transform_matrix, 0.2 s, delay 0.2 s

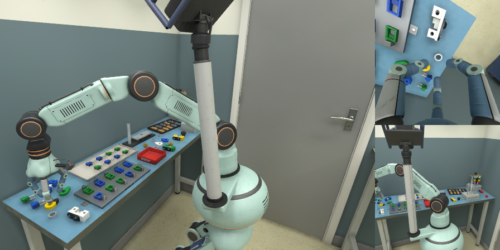R 385 488 99, 0 0 -100, 9 100 0, 42, tips 0 -29 147, 25 14 147, -25 14 147. Base. Camera -297 813 597, 42 -83 -36, -89 -46 3
matrix: -0.996 0.091 -0.002 0.385 0.091 0.996 -0.001 0.488 0.002 -0.001 -1.000 0.099; gripper: 0.042; thumb: 0.000 -0.029 0.147; index: 0.025 0.014 0.147; middle: -0.025 0.014 0.147
base: 0.000 0.000 0.000

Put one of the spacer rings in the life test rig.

matrix: -0.995 0.104 0.001 0.385 0.104 0.995 -0.001 0.488 -0.001 -0.001 -1.000 0.069; index: 0.026 0.014 0.147; middle: -0.026 0.014 0.147
